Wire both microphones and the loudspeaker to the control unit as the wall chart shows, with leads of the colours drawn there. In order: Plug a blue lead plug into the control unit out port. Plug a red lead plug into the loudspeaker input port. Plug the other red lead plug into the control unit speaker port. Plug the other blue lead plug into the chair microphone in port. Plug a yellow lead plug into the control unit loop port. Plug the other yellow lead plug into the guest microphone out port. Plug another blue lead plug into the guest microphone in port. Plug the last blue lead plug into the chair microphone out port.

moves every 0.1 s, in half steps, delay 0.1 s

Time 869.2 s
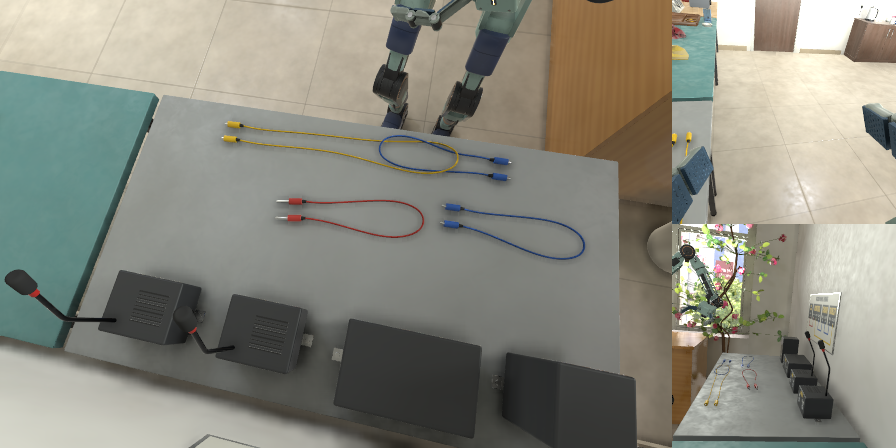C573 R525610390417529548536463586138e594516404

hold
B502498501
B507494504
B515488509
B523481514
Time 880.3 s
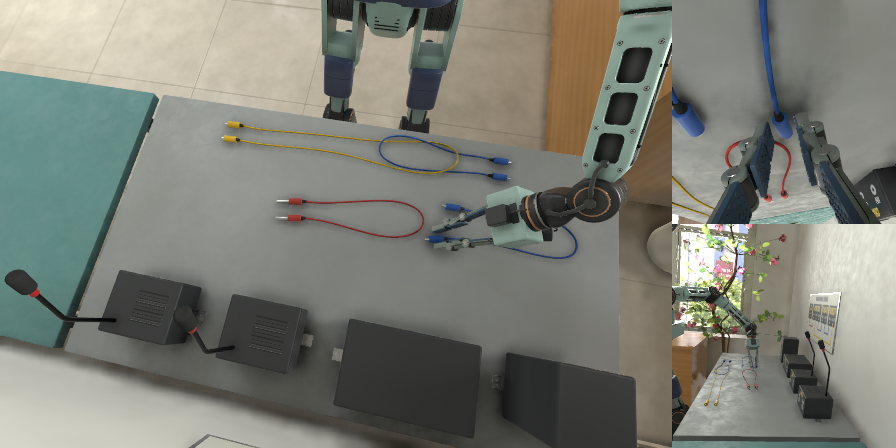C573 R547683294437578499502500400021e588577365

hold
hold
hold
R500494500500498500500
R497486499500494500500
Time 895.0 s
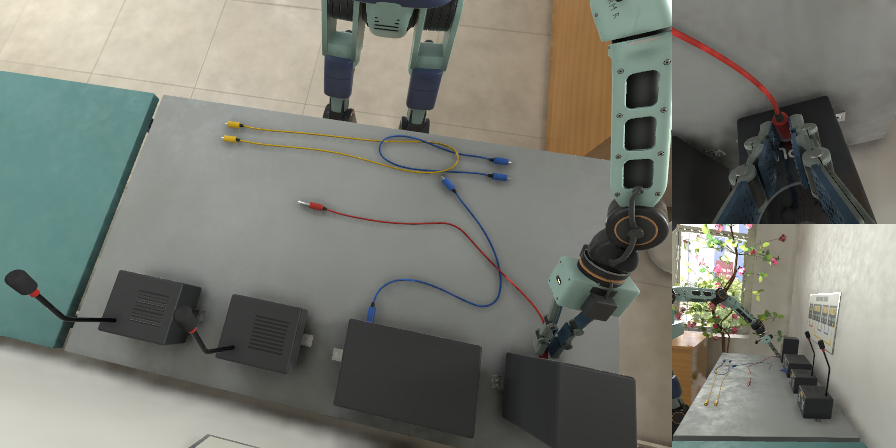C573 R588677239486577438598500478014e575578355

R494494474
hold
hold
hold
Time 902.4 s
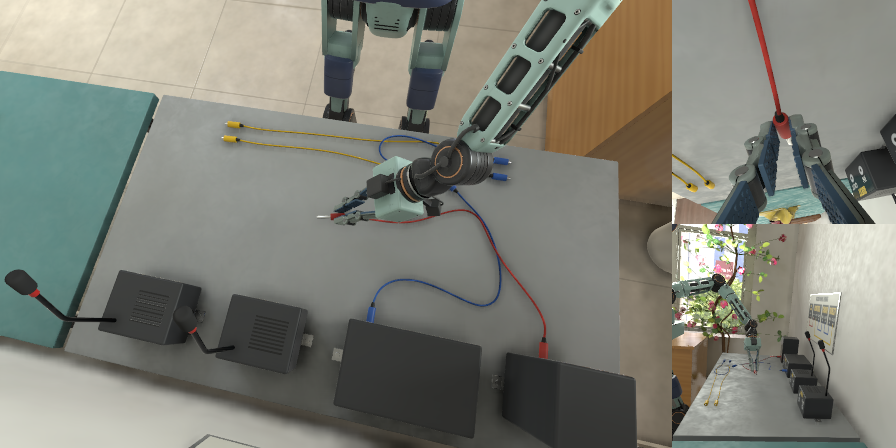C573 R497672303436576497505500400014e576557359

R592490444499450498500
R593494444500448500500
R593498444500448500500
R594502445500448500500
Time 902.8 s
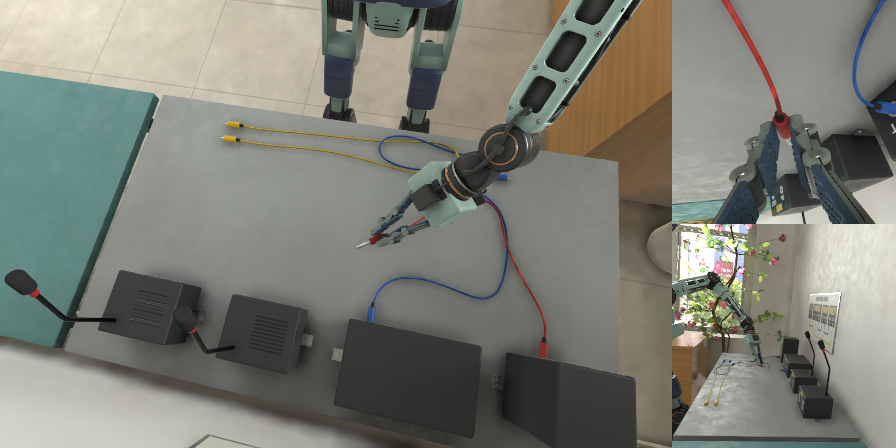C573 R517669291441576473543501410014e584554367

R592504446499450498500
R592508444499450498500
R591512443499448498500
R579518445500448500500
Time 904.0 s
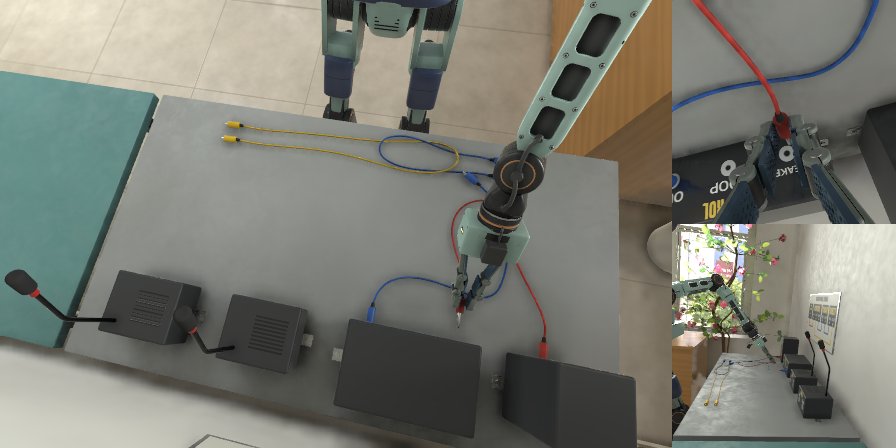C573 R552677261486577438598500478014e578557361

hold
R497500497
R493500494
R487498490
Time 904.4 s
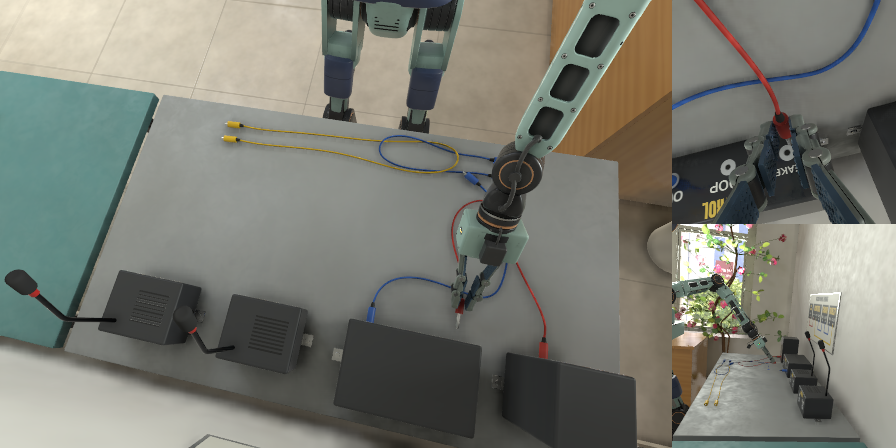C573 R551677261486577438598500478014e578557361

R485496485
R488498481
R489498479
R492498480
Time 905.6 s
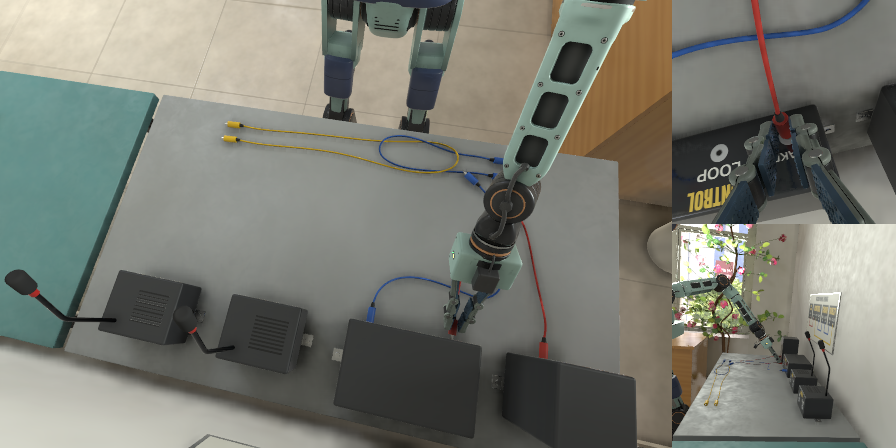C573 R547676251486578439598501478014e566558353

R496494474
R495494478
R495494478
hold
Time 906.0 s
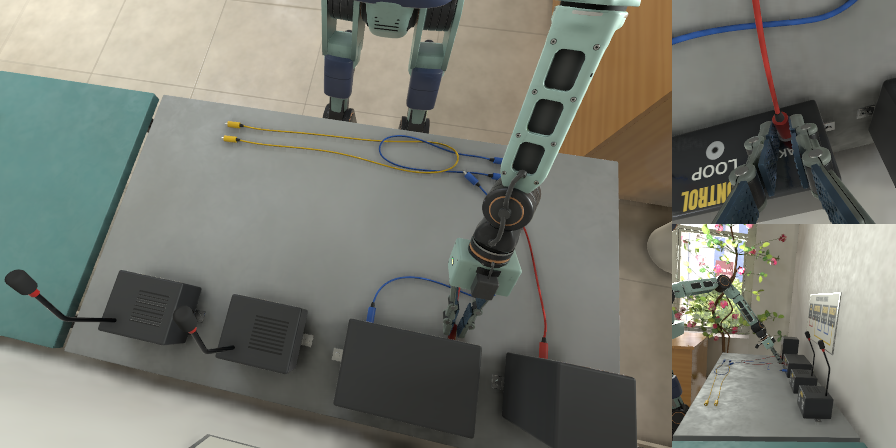C573 R546676249486578440598501478014e563558351

hold
R496494480
R498494484
R498496490
R498496496
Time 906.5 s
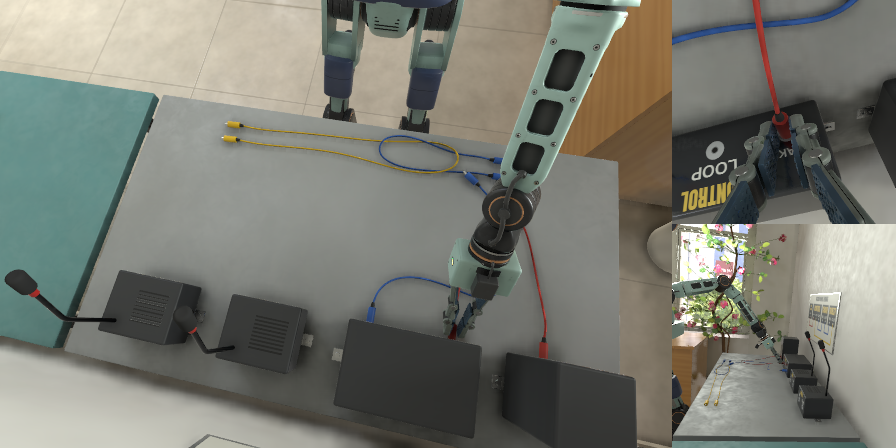C573 R546676249486578440598501478014e563558351

R500498500
R501498502
R499498503
hold
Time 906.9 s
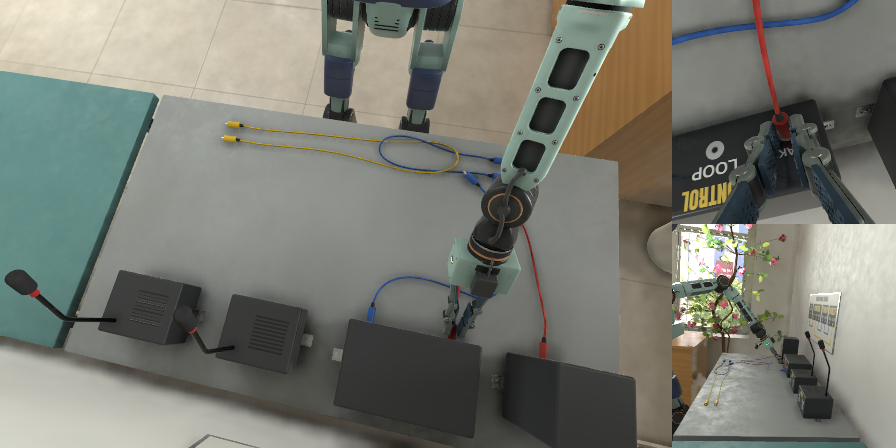C573 R546676249486577438598500478014e566559352

hold
R501498502500500500511
hold
hold
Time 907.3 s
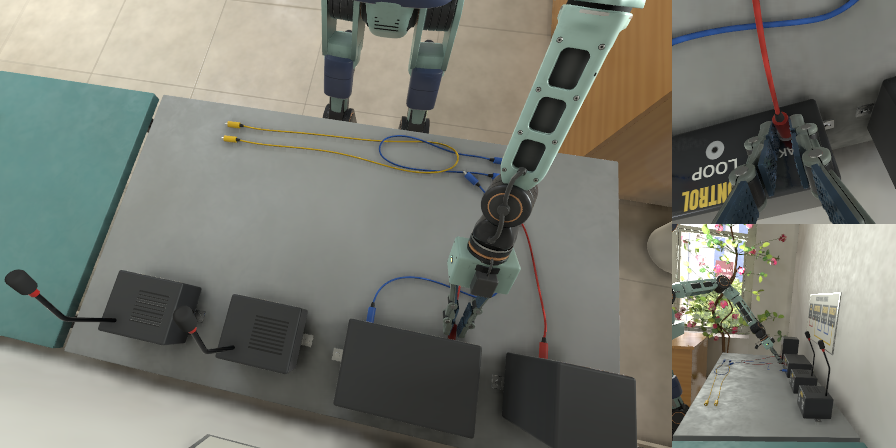C573 R546676249486577438598500478016e566559353

hold
R499498503
R500492506
R504484516500506500500
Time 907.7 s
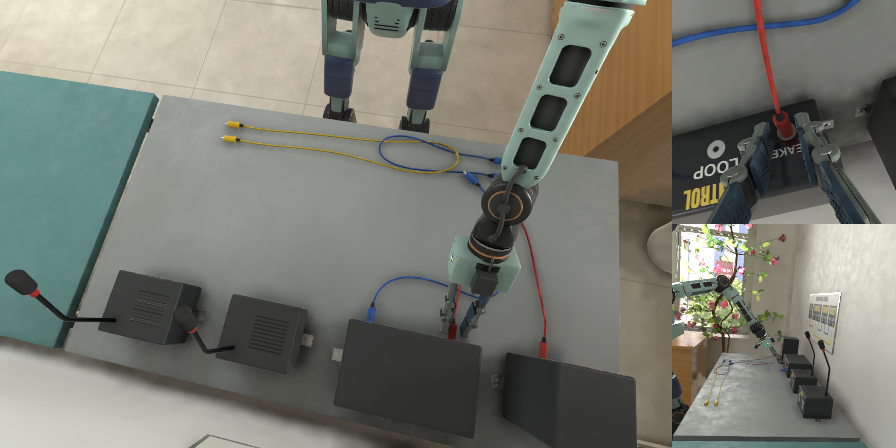C573 R546676250486577438598500478025e566558353

R506476526500514500500
R508472536500524500500
R508472546501538502500e549484540
R513478553503546501500e550492542
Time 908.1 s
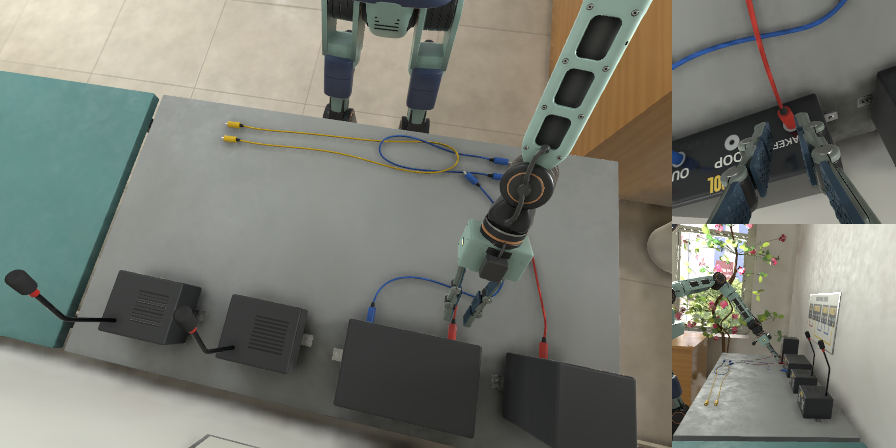C573 R548671256478577440594500465025e572555358

R516482558501552502500e550502542
R518488564501556502500e546510537
R519492566500556500500e541516531
R521496567502556499500
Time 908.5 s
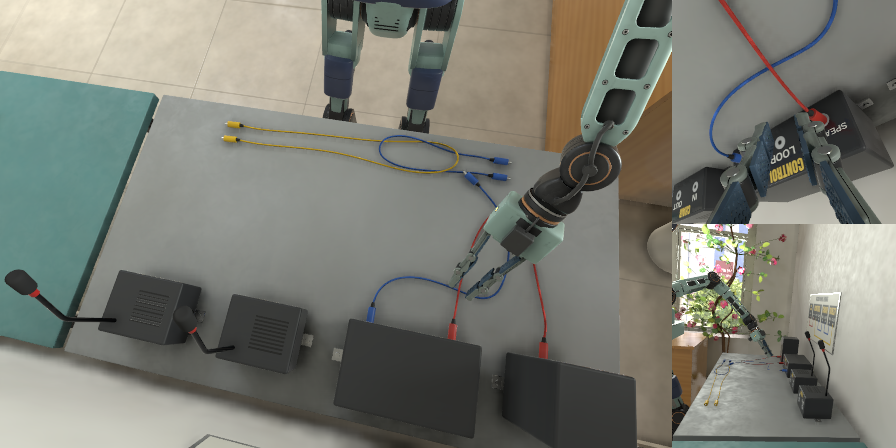C573 R552666269456577453573500432025e583554367

R520498568503556501500
R520500568501554502500
R521502567501554502500
R521502567502556499500
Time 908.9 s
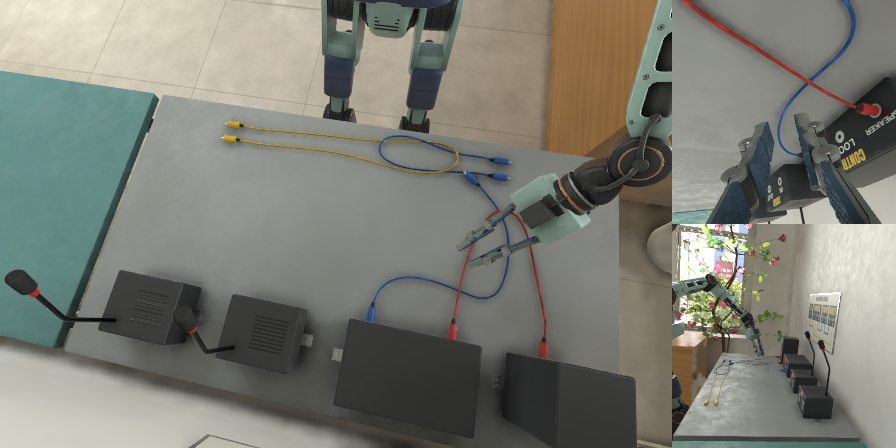C573 R556666284442577474540500408025e589558371

R521504567502556499500
R520508568502556499500
R521508567501556502500
R521510565503556501500
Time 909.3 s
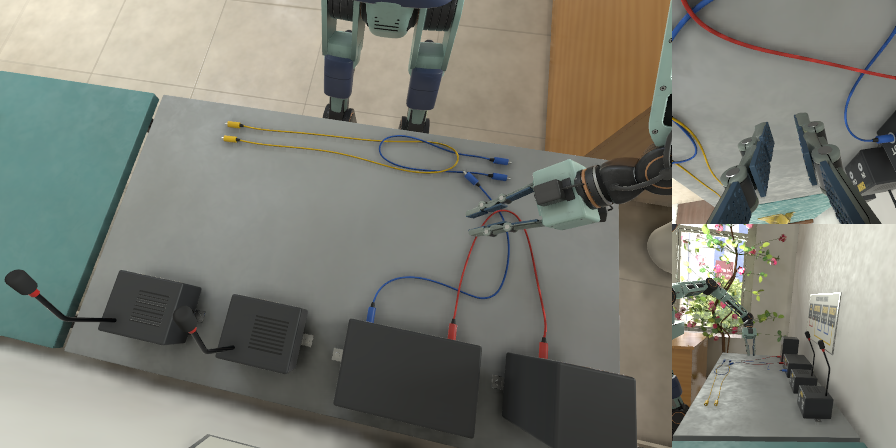C573 R561667299437577501498499400025e590563370

R521512565502554499500
R521514565502556499500
R523514564500556500500
R519514561500552500500
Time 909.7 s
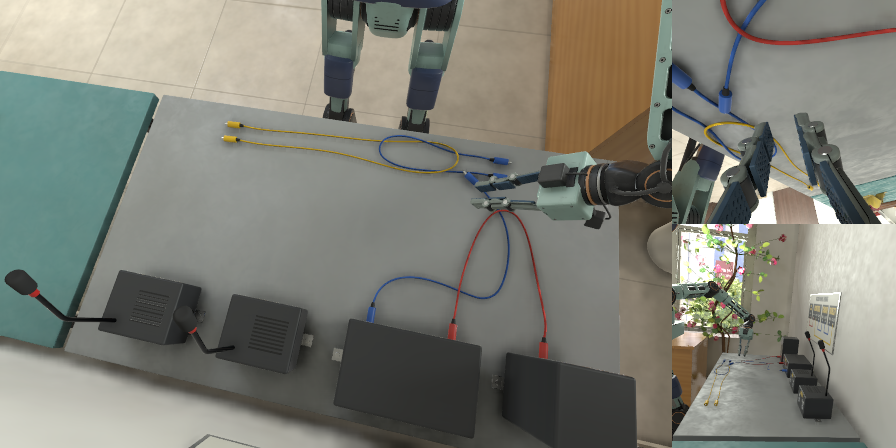C573 R567669313442577526458499409025e589568367

R517514556502546499500
R515512541502536499500
R509508527500524500500
R504504516500514500500
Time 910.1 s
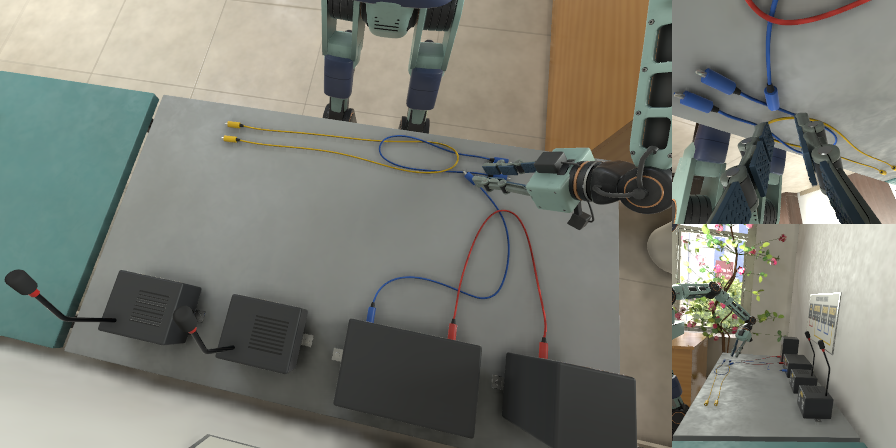C573 R570672323453577542433499426025e587569366

hold
hold
R500500500
hold
R498504501500502500496
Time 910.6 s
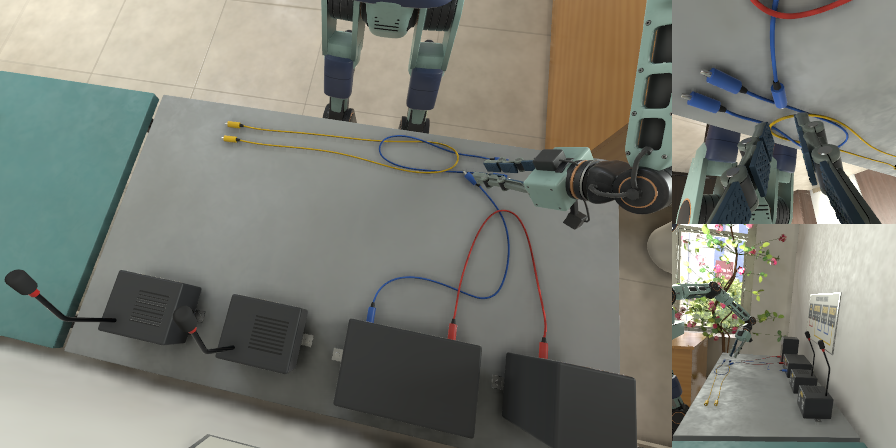C573 R571672325455577544429499429025e587569365

R496510502499504498500
R494520502501506497500
R494530502502508499500
R494536502500508500500
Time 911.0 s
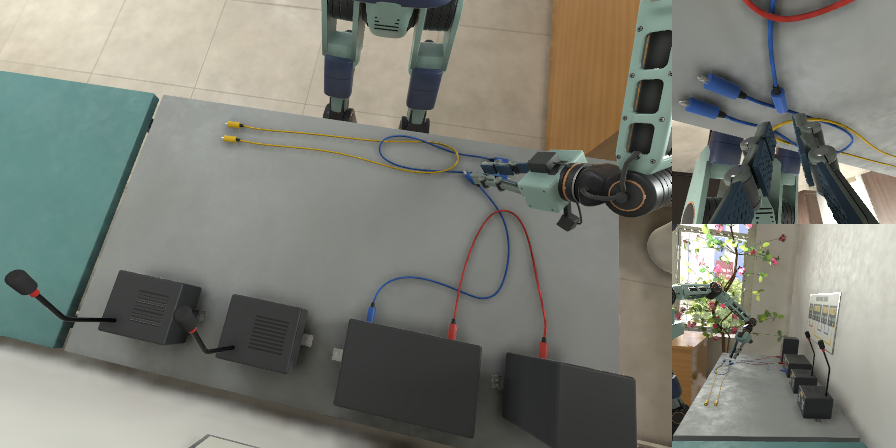C573 R570676325457578546427500432021e586570364

R494536502500506500500
R496528502499504498500
R500520500
R502510499
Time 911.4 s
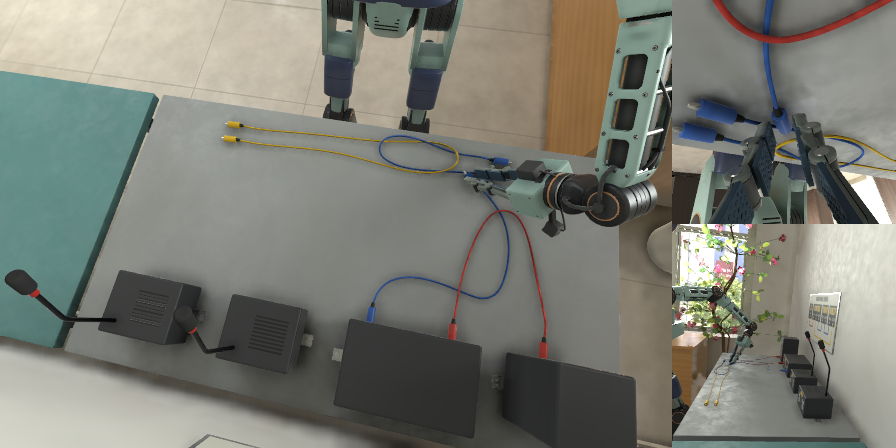C573 R569683326459578548424501435021e584576362

R500504500500500500500
hold
R500500500
R502500499500500500479
hold
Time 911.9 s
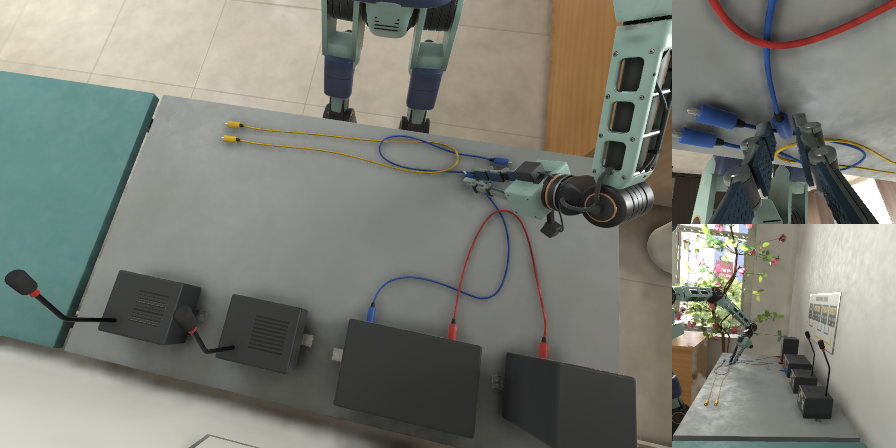C573 R569683326459578548424501435021e584577362

hold
hold
hold
hold
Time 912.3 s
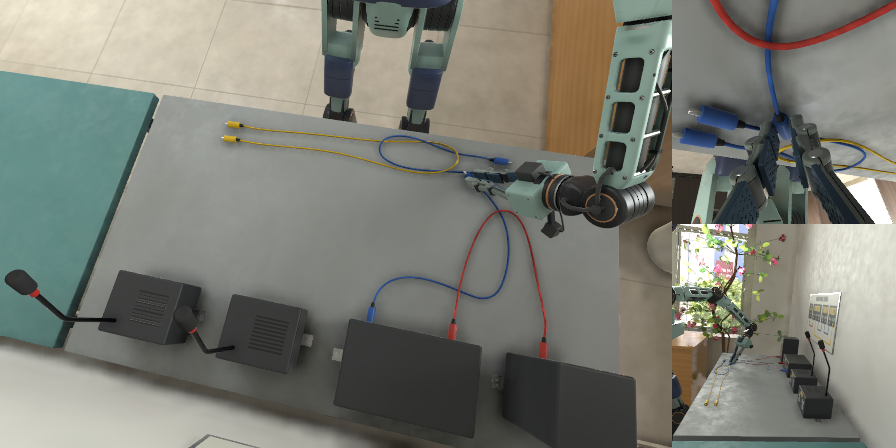C573 R569683326459578548424501435014e584577361

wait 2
R497494499500498500500
R495486498500496500500
R484472492500488500500
R468462485500476500500
R447458477500464500500
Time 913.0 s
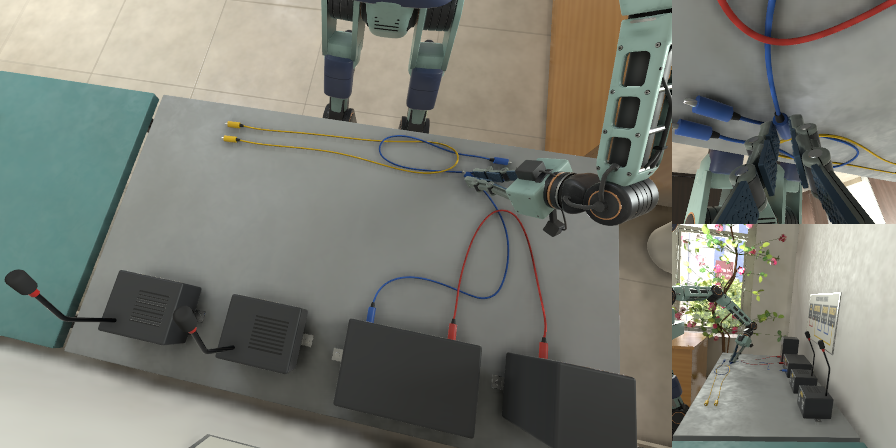C573 R567680325457578546427501431014e585574362

R430460467498454501500
R417468461498446501500
R409476458499444503500
R404482458499444503500
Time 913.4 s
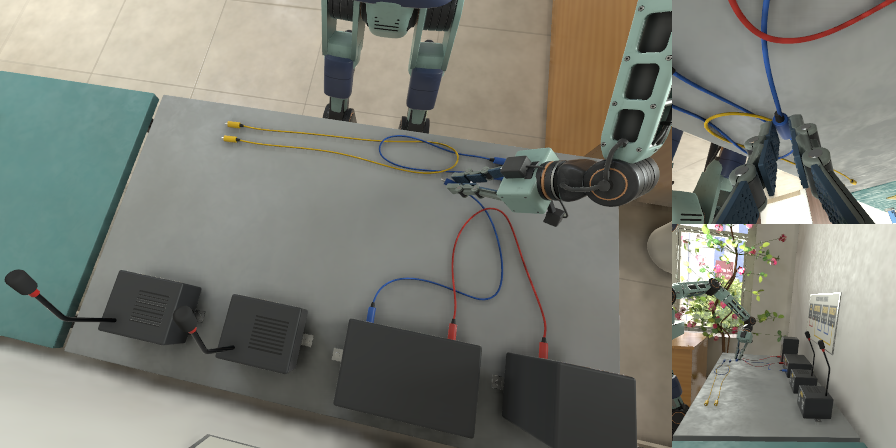C573 R553672318445578530453501412014e586563367

R402486457500442500500
R402488457500442500500
R404490456498444501500
R404494456498444501500
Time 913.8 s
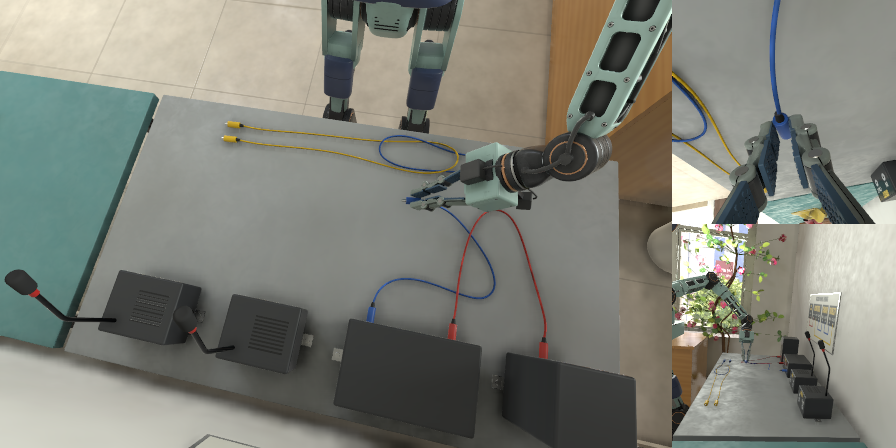C573 R531669309438578505494501400014e585553369

R403498456498444501500
R401500455498444501500
R402502457497444499500
R403506456497444499500
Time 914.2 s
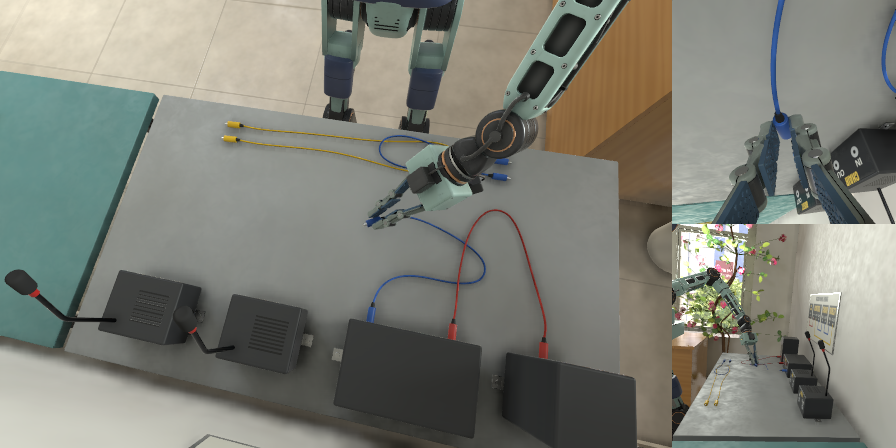C573 R510668300441578479535501406014e579548367

R406510457500444500500
R404512458500444500500
R406514457497444499500e419526441
R416520455497444499500e413538441
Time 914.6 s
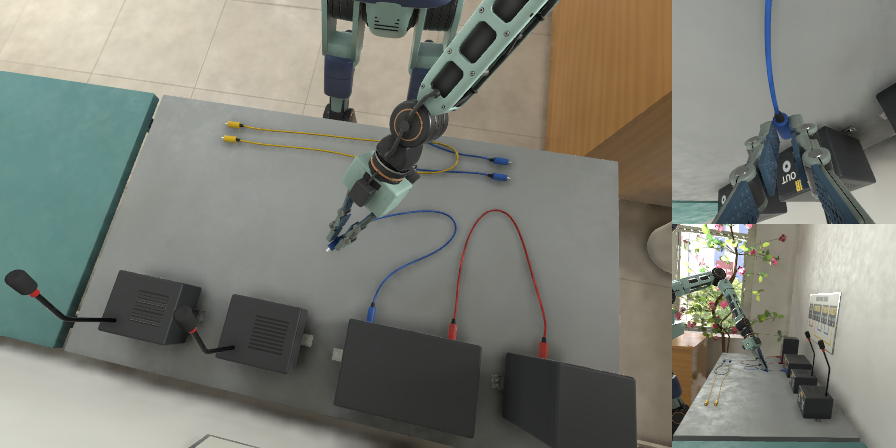C573 R489670291455578457570501429014e566549357

R429524454499444498500e410542446
R449522456499450498500e415540457
R467520462497458499500
R483516470498470501500
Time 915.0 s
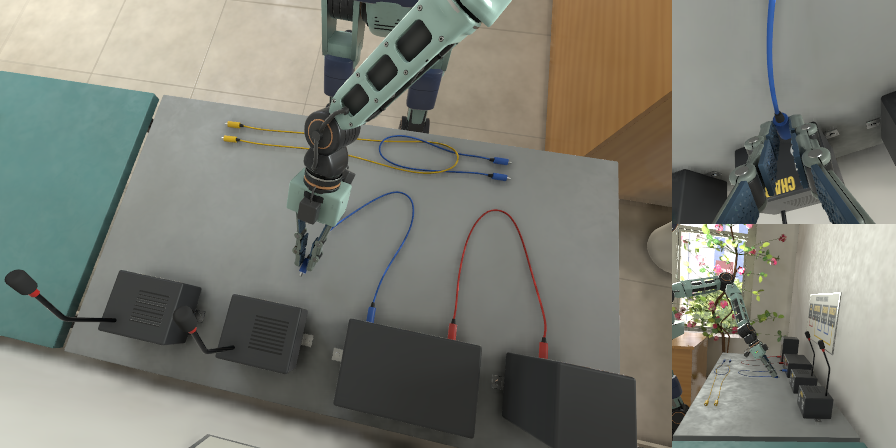C573 R474675281477579442593500463014e547557346

R492512480500482500500
R498506490500492500500
hold
hold
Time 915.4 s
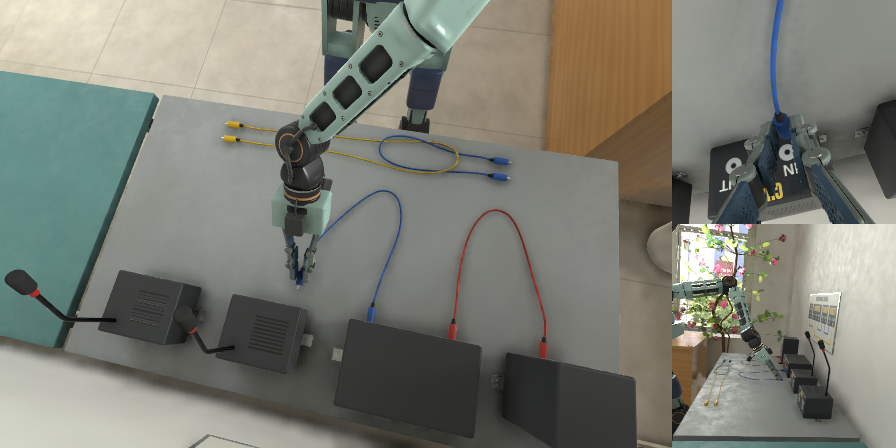C573 R472677277487578439598500478014e539561343

hold
R497500497
R492498492
R490496487
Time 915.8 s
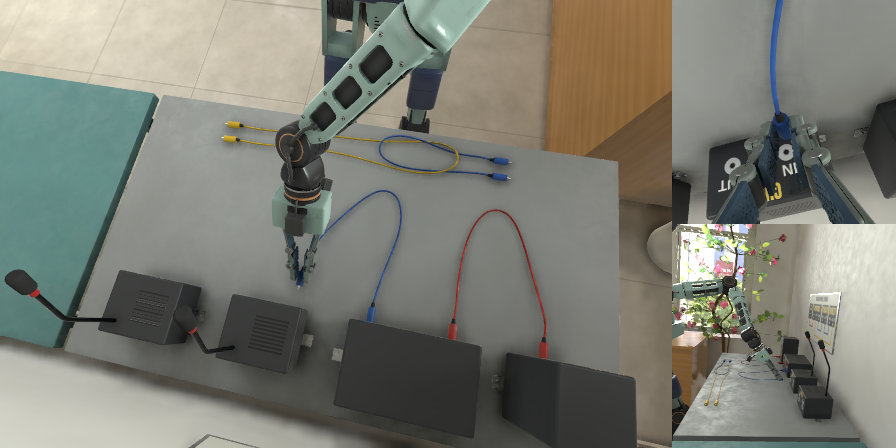C573 R471677276486578439598500478014e539561343

R488496481
R487496479
R489498479
R492498480
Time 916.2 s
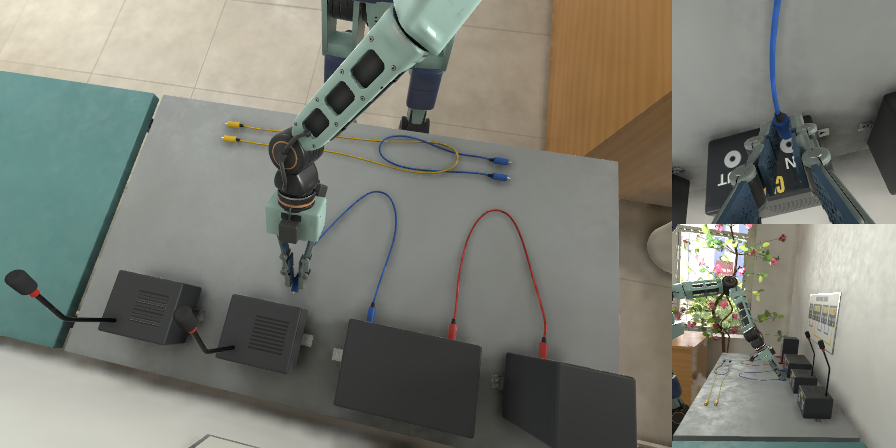C573 R469676273486578439598500478014e536561342

R493498479e497508497
R496498480
R498500479
R495498478
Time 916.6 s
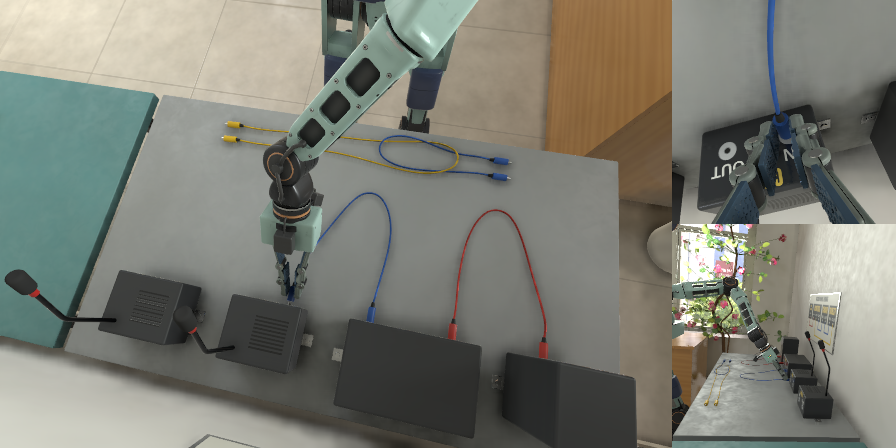C573 R467676269486578440598500478014e534562342

R496498476498500501500
R496498476
R497498477
hold
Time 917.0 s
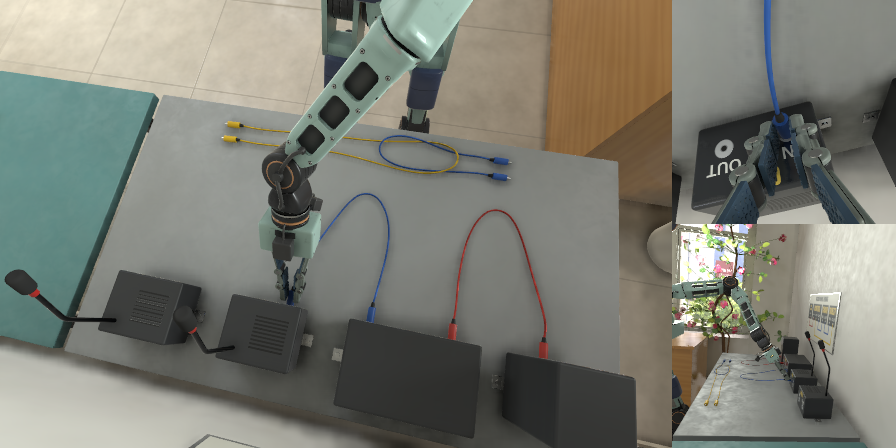C573 R467676267486579441598500478014e532562341

hold
R498496484
R497496488
R499496492
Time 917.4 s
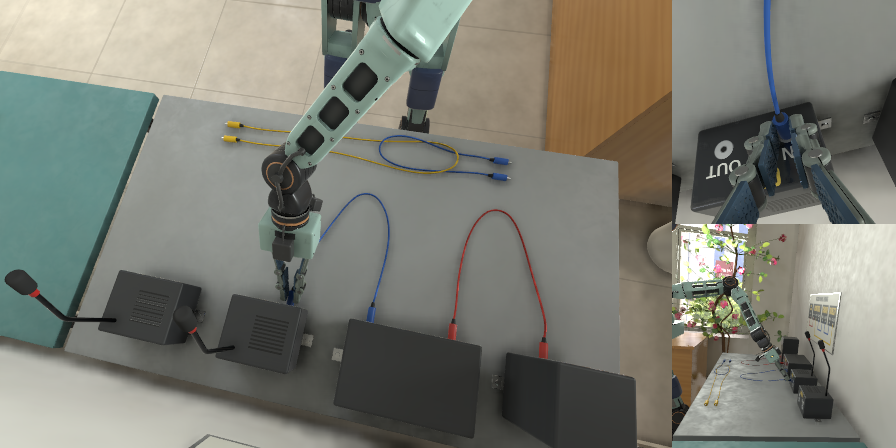C573 R467677267486579441598500478014e532562341

R501496497
R500498500
R502498504
hold
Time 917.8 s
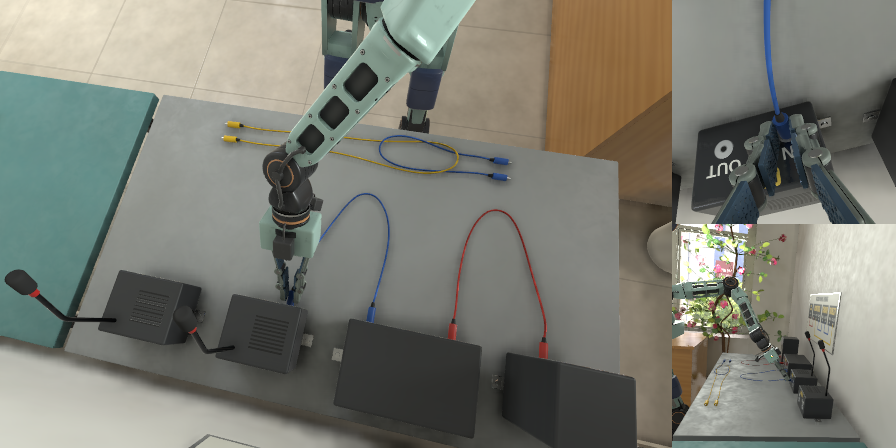C573 R467677267486578439598500478014e533562341

hold
R502498504500500500511
hold
hold
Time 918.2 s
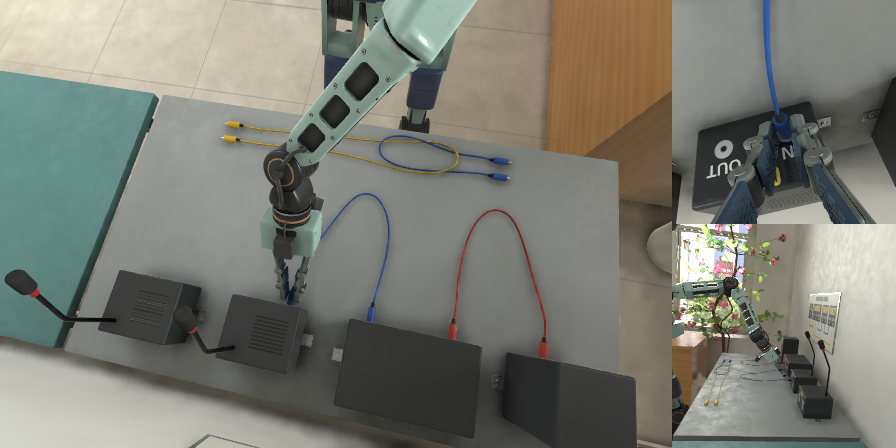C573 R467676267486578439597500478020e534562341

hold
R498500501
R500494504
R501488513500502500500
